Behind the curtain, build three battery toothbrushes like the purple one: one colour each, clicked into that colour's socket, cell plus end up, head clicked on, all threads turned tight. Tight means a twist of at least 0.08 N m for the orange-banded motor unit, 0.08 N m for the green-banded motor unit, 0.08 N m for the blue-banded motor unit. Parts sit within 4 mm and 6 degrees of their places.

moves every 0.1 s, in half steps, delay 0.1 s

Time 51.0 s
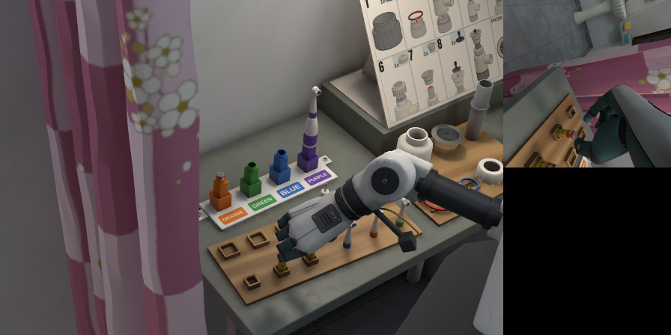C541 R523758493465584541424500435016t515525624i515568626m507543574r490540566l479539559e629723466

R497498501
hold
hold
hold
R493510503
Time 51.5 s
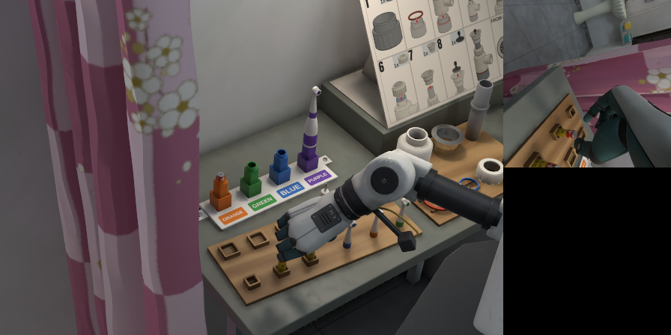C541 R523758493465584541424500435016t515525624i515568626m507543574r490540566l479539559e629723466

R487522508
R485528512
R488524511
R490520510
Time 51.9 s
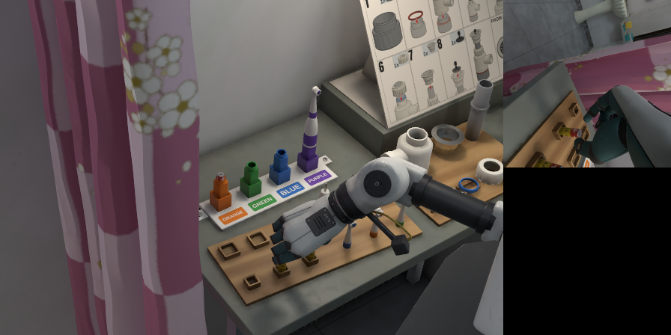C541 R521763495465584541424500435016t515525624i515568626m507543574r490540566l479539559e626724465

R490514508
R493508503
hold
hold
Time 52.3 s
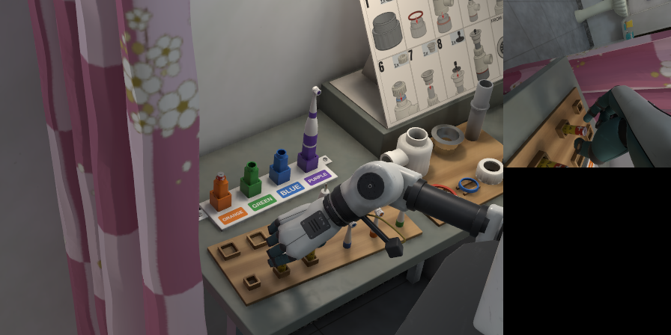C541 R519766497465584541424500435016t515525624i515568626m507543574r490540566l479539559e624724465

hold
Rt500505500i500494500
hold
Ri501493500
Rt500504500i501493500
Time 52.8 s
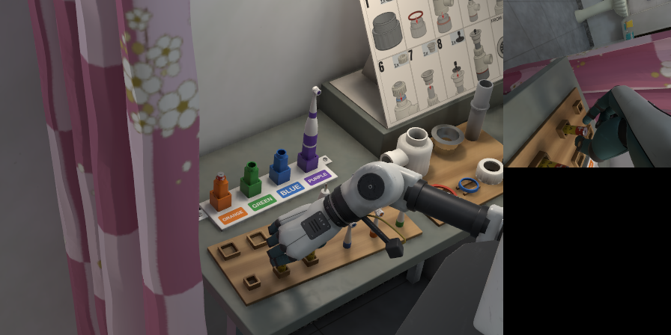C541 R520766497465584541424500435009t515529624i515563626m507543574r490540566l479539559e624724464

Rt500504500i501493500
Rt500504500i500493500
Rt500501500i500497499
Rt501505498i501493497m500500499r500500499
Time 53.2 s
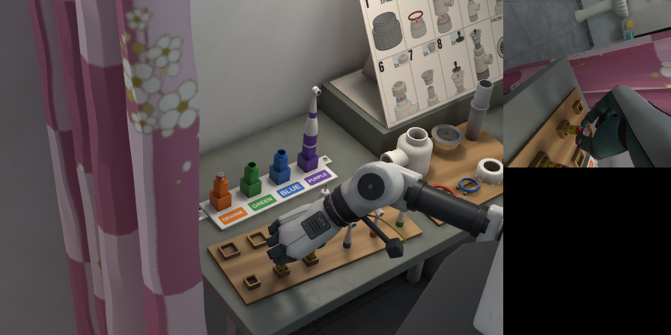C541 R520766497465584541424500435004t515532625i516558627m507543574r490540566l479539559e624724464

Rt501510497i502490496m500500497r500500497l500500498
Rt502513496i502489496l501500497
R498496499m500500497r500500497
R498482499i502489496m500500497r500500497l501501497
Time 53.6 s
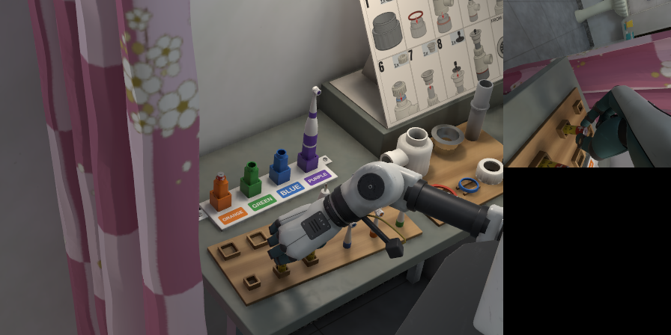C541 R520766497465584541424500435003t515532624i516556626m507543571r490540563l479539557e624724464

R498466503t501512497m500500497r500500497
R494448515m500500497r500500497l500500498
R490442532500498500500m500500497r500501497l500500498
R483440554500496500500
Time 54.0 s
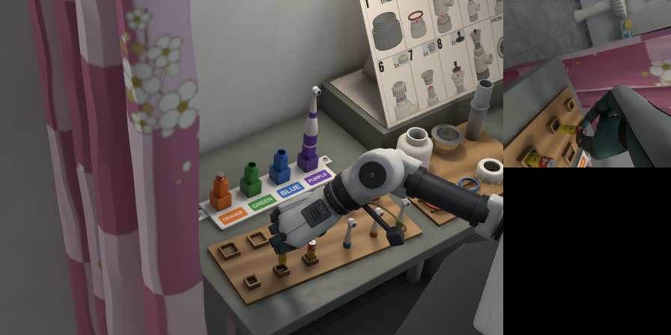C541 R519759499465584541424500435002t515533624i517556626m507543568r490540560l479539554e624723467

R478444572499494497500m500500497r500501498l500501498
R476452582
R475458587500496500500
R475466587502496501500m500501498r499501499l500501499
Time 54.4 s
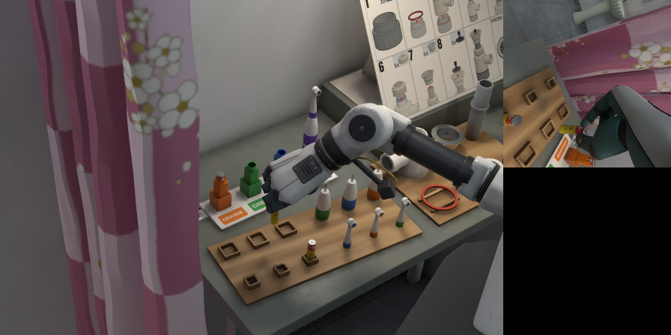C541 R515749514464585539426500432002t515533624i517556626m507544564r491541557l479540552e618718480

R473468590503496499500
R474474589501496498500
R474480591500496500500t502512496r500502499l500501499
R476492590500496500500
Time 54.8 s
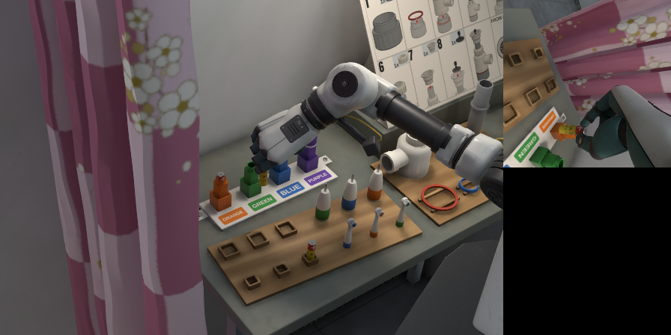C541 R510743533463585538429501430003t515533624i517556626m507545563r490542557l478541551e608712491

R477502584502496501500
R482514558
R491522535503498499500
R497518512
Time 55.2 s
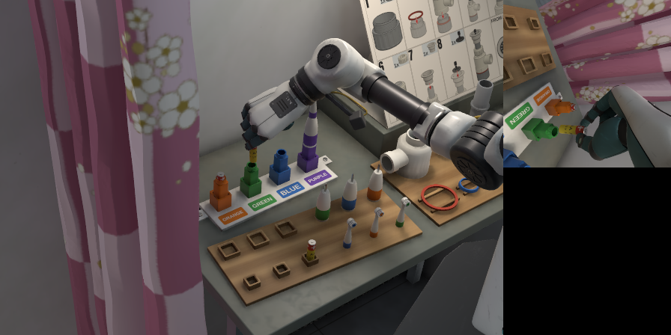C541 R506745548462585537430500428003t515533624i517557626m507545563r490543556l478542551e597705497

hold
hold
hold
hold
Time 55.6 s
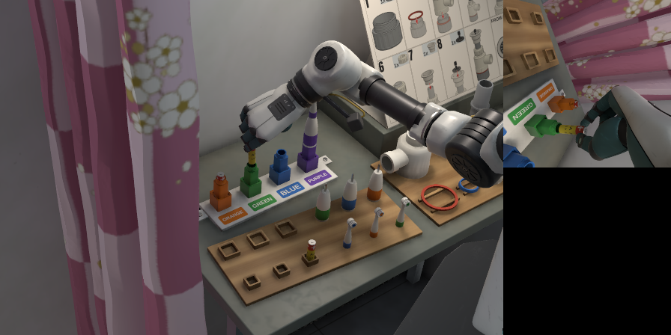C541 R506747549462584538431501428003t515533624i517557626m507545563r490543556l478542551e594704498

hold
hold
R502494497
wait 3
R501502498498500503500
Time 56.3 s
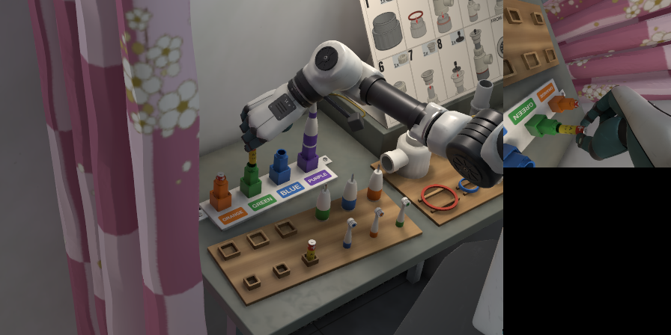C541 R506747549462584538431501428003t515533624i517557626m507545563r490543556l478542551e595704498

R501510498494500506500
R501518498
R501522498t503511497
R501526496
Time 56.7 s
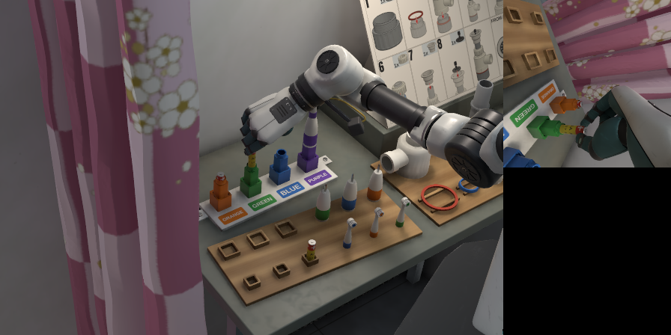C541 R506750550460584535431497428003t515533624i517557626m507545563r490543556l478542551e594704498

R502528497
R502528497
R502524497
R501514496
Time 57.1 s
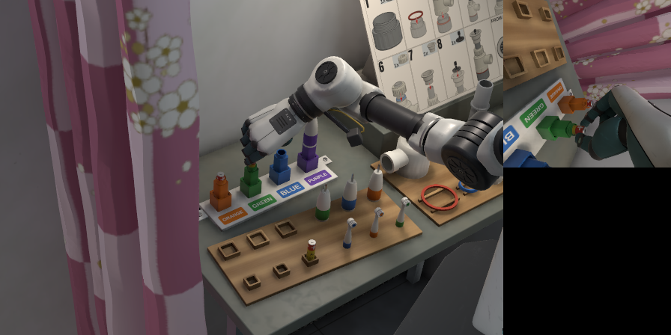C541 R506757549460585535431497428003t516533624i517556626m507545563r490543556l478542551e593704497

hold
hold
hold
Rt501506498i501494498
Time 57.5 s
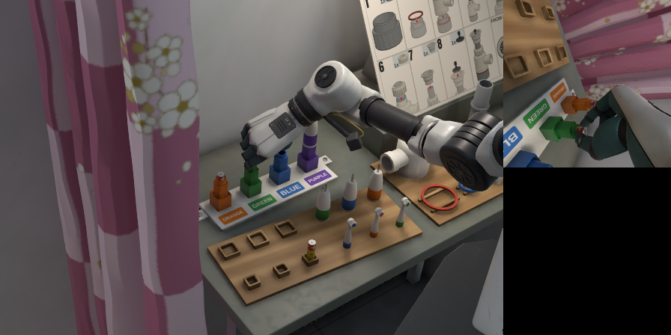C541 R506758549460584535431497428003t516533624i517556626m507545563r490543556l478542551e592704496

Rt500499500i500499500
Rt500498500i500502500
Rt500496500i499504500
Rt500492500i499511499m500500502r500499502l500499501
Ri499511499m500497504r500496504l501497503
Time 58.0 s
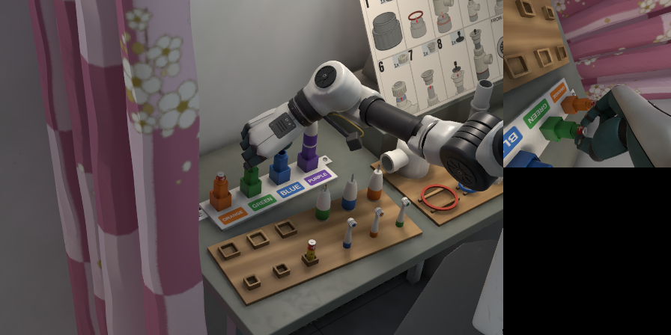C541 R506758549460585535431497428007t516530624i517559626m507545563r490543556l478542551e592704496

Rt499498500i499507500m500499507r500499505l500499504
Ri499502500m500500506r500499503l500499503
R504486493m499501506r500500502l501499506
R515470486i500499500m499500502r500501504
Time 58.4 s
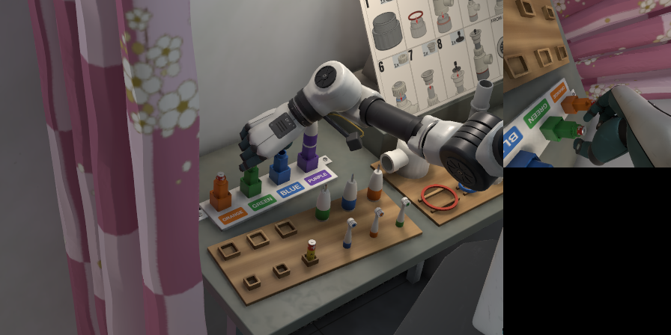C541 R506758549460585535431497428016t515525624i515569625m507543569r490541561l478540554e592704496

R527456470m500500502r500501504
R541452450500502500500m500500502r500500502
R553460429500504500500r500499501
R559472412500506500500r500499501
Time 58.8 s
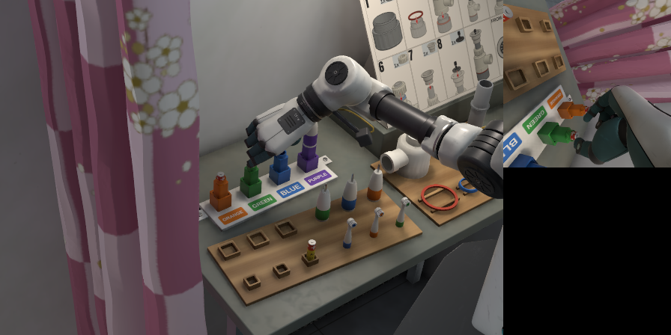C541 R511751544460584536430498428015t515525624i515568625m506543573r490541564l479539559e602708495

R560484401m500501501
R558492399501504498500r500500501
R557502398501504498500
R556508400500504500500
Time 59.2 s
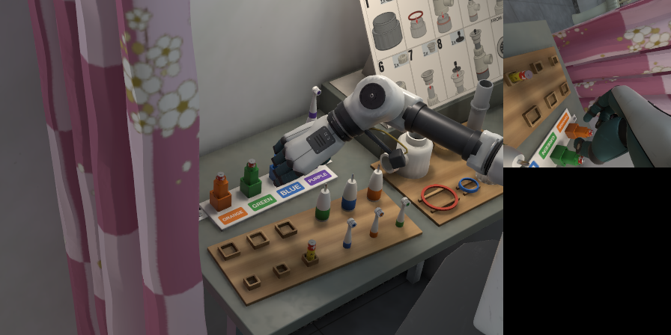C541 R523748526462584538428498431016t515525624i515568625m506544574r490540565l479539559e623712489

R554520402500504500500
R551528407501504498500
R536536425501504498500
R517540456
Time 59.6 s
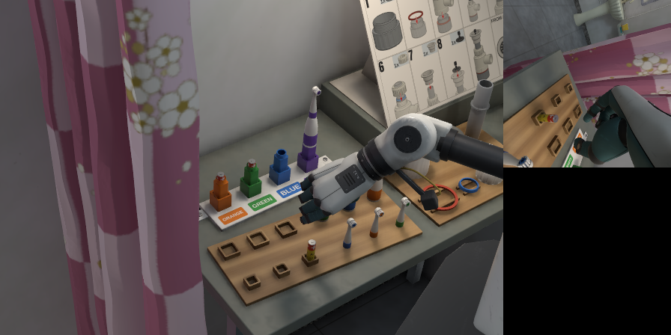C541 R534752506464584540425500434016t515525624i515568625m506544574r490540566l479539559e641712481

R503534481500502500500
hold
hold
R497498501
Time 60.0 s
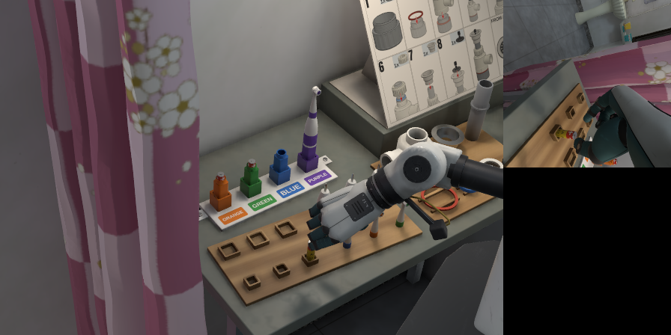C541 R536758500465584541424500435016t515525624i515568625m506544574r490540566l479539559e643714475

hold
R497500501
R492510504
R488520511
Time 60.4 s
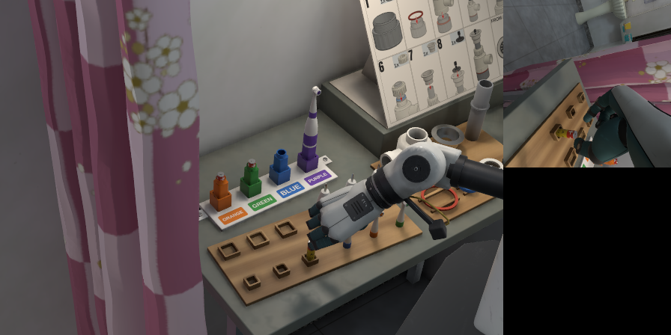C541 R536759501465584541424500435016t515525624i515568625m506544574r490540566l479539559e643714475

R484524513
R487524513
R489520509
R493516507
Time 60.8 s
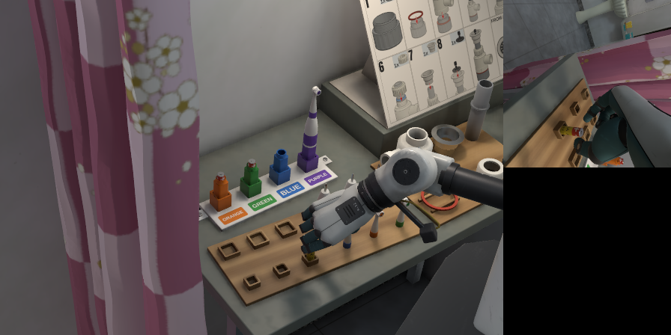C541 R534764503465584541424500435016t515525624i515568625m506544574r490540566l479539559e639717473

R493508503
hold
R498498499
hold
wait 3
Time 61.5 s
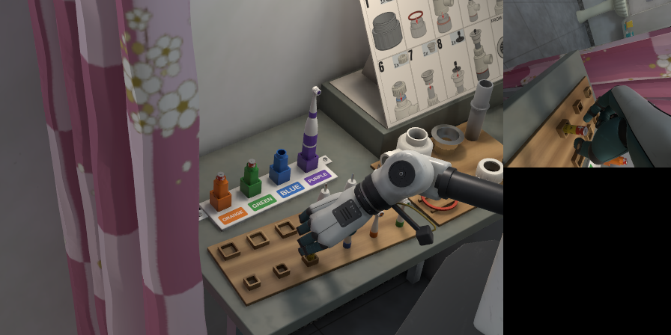C541 R533766504465584541424500435016t515525624i515568625m506544574r490540566l479539559e637718472

R497498501
hold
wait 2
Rt500505500i500495500
hold
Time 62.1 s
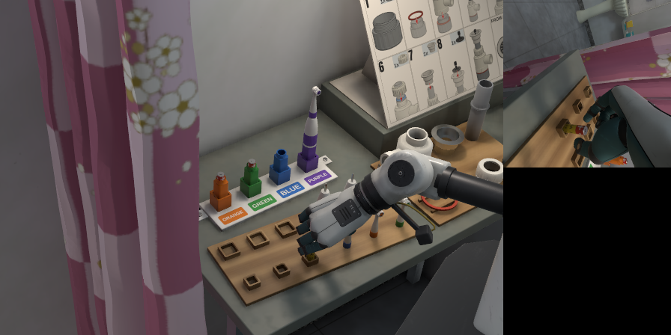C541 R533766504465584541424500435015t515525624i515568625m506544574r490540566l479539559e637718472

Ri500495500
Rt500504500i500495500
Ri500495500
Rt500504500i501495500
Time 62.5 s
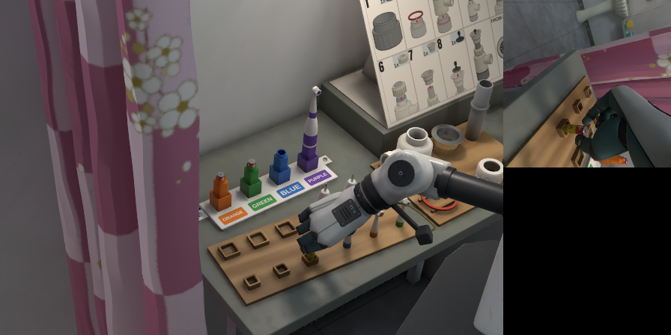C541 R533766504465584541424500435006t515531624i515561626m506544574r490540566l479539559e637718472

Rt500504500i501495500
Rt500501500i500498500
Rt501505498i501494498m500500499r500500499l500500499
Rt501509497i501490496m500500497r500500497l500500498
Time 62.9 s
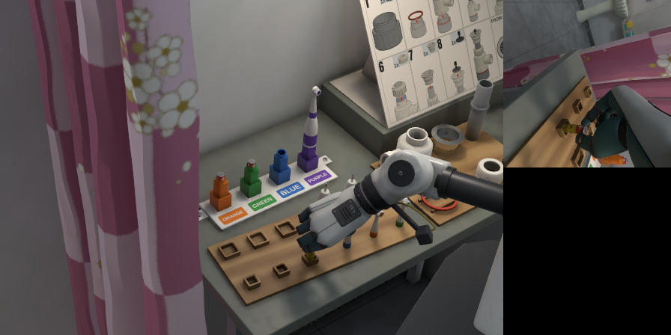C541 R533766504465584541424500435004t515532625i516559626m506544574r490540566l479539559e637718472

R498496499t501512496i502489495l501500497
R498482499i502490496m500500497r500500497
R498464503i502490497m500500497r500500497l501501497
R493448517m500500497r500500497
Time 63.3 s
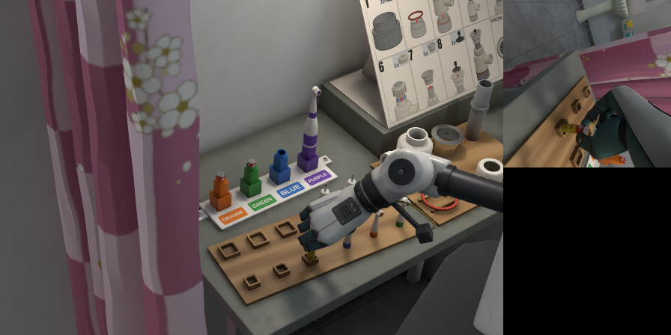C541 R533764504465584541424500435002t515534624i516558625m506544571r490540562l479539556e637718473

R488442535i501489496m500500497r500500497l500500498
R484440559m500500497r500500497l500500498
R480444576
R477452588m500500497r499501498l500501498
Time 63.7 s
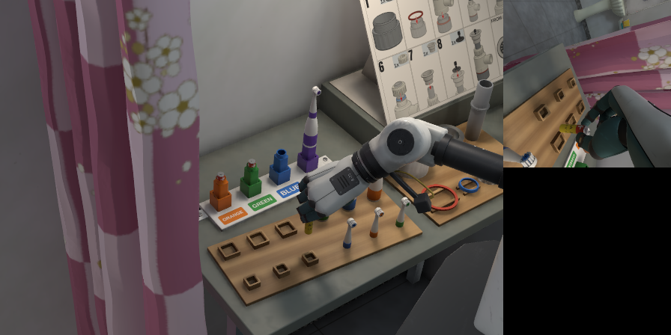C541 R531753513465584541424500435002t515534624i516558625m506544567r491540559l479539553e636714481

R476458590
R476466590m500500497
R476468592501502498500m500501498r500501499l500501499
R475476594
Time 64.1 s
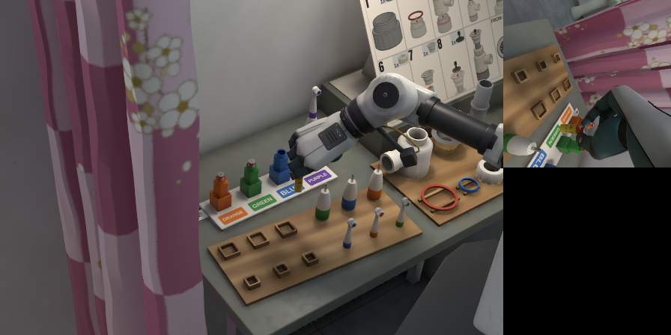C541 R526746532465584540424500435002t515534624i516558625m507544564r490541557l479540552e627710491

R475480594
R476492592r500501499
R478502586
R483516564
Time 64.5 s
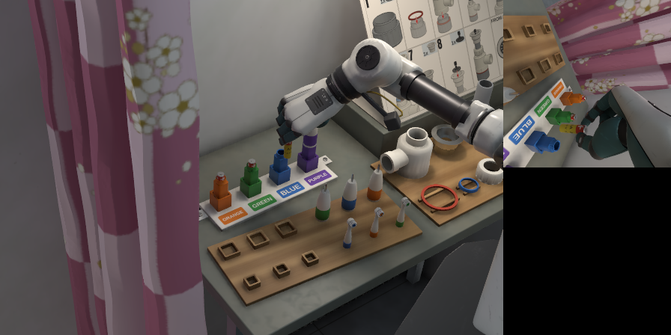C541 R522743552465585540424500435003t515534624i516558625m507545563r490542556l478541551e614705498

R490522539
R498518513
hold
R502496497
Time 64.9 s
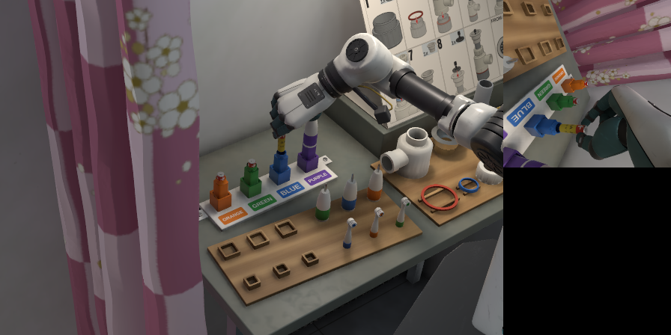C541 R520748560466585541424500435003t515534624i516558625m507545563r490542556l478541551e605702501

hold
hold
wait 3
R501494496
hold
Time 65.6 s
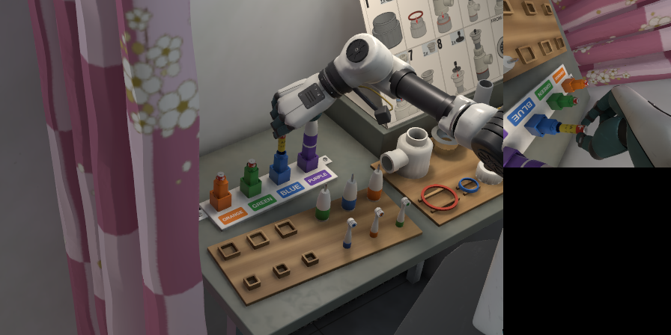C541 R520747560466585541424500435003t515534624i516558625m507545563r490542556l478541551e605702501

hold
hold
R503502499498500503500
R504510501497500505500
R504518498497500505500
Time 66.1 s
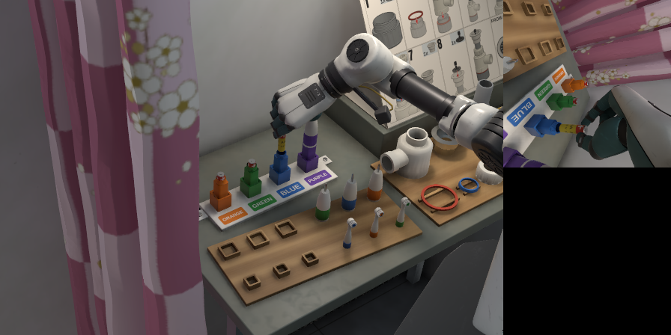C541 R520748559465584541424500435003t515534624i516558625m507545563r490542556l478541551e605703501

R502524497
R501528496
R499528497
R499526497
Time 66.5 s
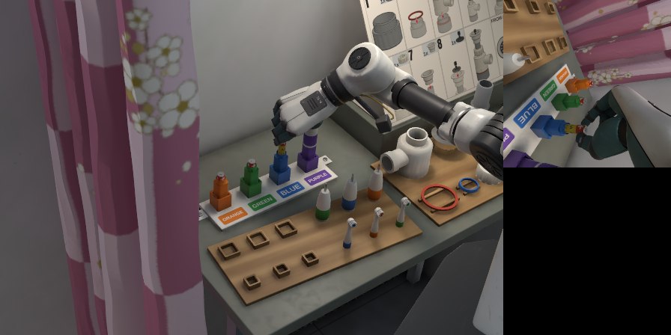C541 R521753560463584539424497435003t515534624i516558625m507545563r490542556l478541551e604703500

R499522497
R502512497
R502502497
Rt503511497r500501500l500501500
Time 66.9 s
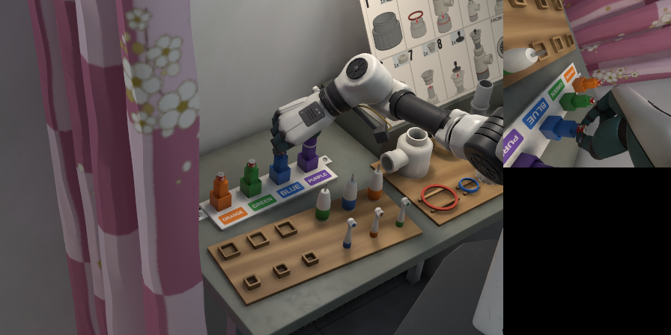C541 R520758560463584539424497435003t515534624i516558625m507545563r490542556l478541551e602704499

hold
hold
Rt501506499i501495499
Rt499500500i500501500r500499500l500499500
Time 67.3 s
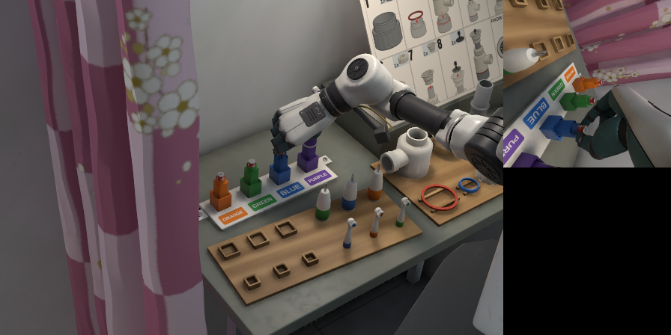C541 R521758560463584539424497435003t516534624i516558625m507545563r490543556l478542551e602704499

Rt500498500i500502500
Rt500496500i499504500
Rt500489500i499511500m500500502r500499502l500500501
Rt500487500i499515500m500498506l500500503
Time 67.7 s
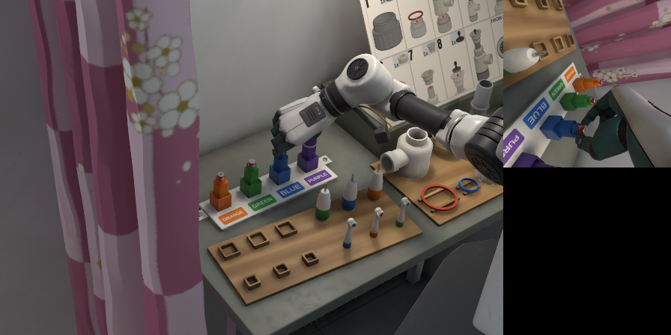C541 R521758560463584539424497435007t515531624i516560625m507545563r490542556l478541551e602704499

Rt500492500i500510500m500499504r500499506l501499503
Rm500499507r500499504l501498505
Rm500500506l501499503
Rr500500502l500500503
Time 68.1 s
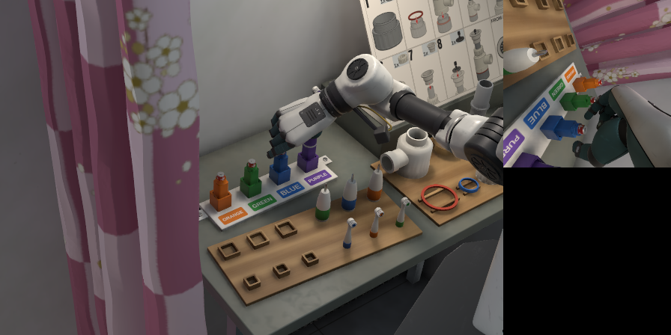C541 R521758560463584539424497435023t515520624i515573625m507544569r490541561l478540555e602704499

R504486493l500500502
R512470486r500500502
R523456480497506498500m500500501r500500502l500500501
R536452476489514495500r500500502l501500501
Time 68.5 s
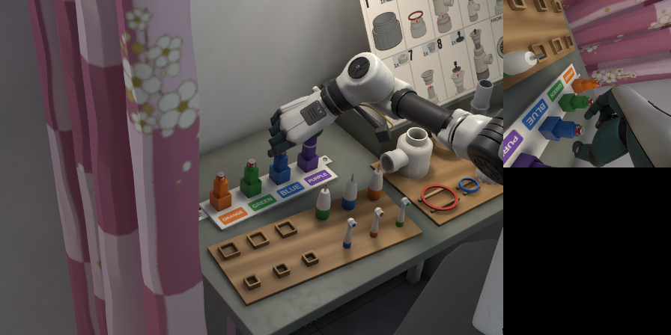C541 R521756559463584539424497435023t515520624i515574626m507544573r490541563l478540558e605704499

R547458476481522492500r500500502
R559464480478526490500
R568470481476528489500l500499501
R572476483476528489500
